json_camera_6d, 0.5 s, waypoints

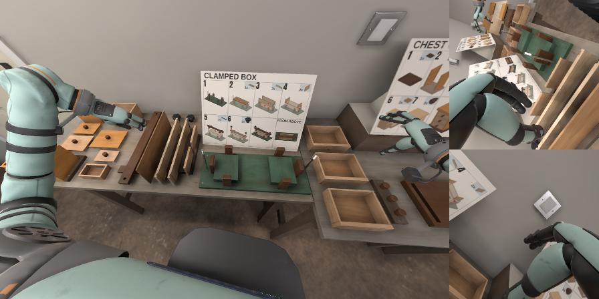R 452 -41 424, 6 1 100, 4 -100 0, 81, tips 13 -10 103, 18 89 104, 3 90 105. L -286 -71 474, 5 24 97, -100 -4 6, 28, tips 13 -19 105, 18 -59 105, 4 -60 105. Base. Head 12 48. Camera 550, -2 -58 -81
{"right": {"position": [0.452, -0.041, 0.424], "rotation": [-0.997, -0.043, 0.058, 0.043, -0.999, 0.004], "gripper": 0.081, "thumb": [0.013, -0.010, 0.103], "index": [0.018, 0.089, 0.104], "middle": [0.003, 0.090, 0.105]}, "left": {"position": [-0.286, -0.071, 0.474], "rotation": [-0.055, 0.970, -0.237, -0.997, -0.041, 0.062], "gripper": 0.028, "thumb": [0.013, -0.019, 0.105], "index": [0.018, -0.059, 0.105], "middle": [0.004, -0.060, 0.105]}, "base": [0.000, 0.000, 0.000], "head": [0.210, 0.838]}

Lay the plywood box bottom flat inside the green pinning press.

{"right": {"position": [0.452, -0.042, 0.424], "rotation": [-0.997, -0.043, 0.058, 0.043, -0.999, 0.004], "gripper": 0.081, "thumb": [0.013, -0.010, 0.103], "index": [0.018, 0.089, 0.104], "middle": [0.003, 0.090, 0.105]}, "left": {"position": [-0.283, -0.057, 0.541], "rotation": [-0.051, 0.971, -0.233, -0.998, -0.039, 0.058], "gripper": 0.028, "thumb": [0.013, -0.021, 0.105], "index": [0.018, -0.058, 0.105], "middle": [0.004, -0.058, 0.105]}, "base": [0.000, 0.000, 0.000], "head": [0.210, 0.838]}
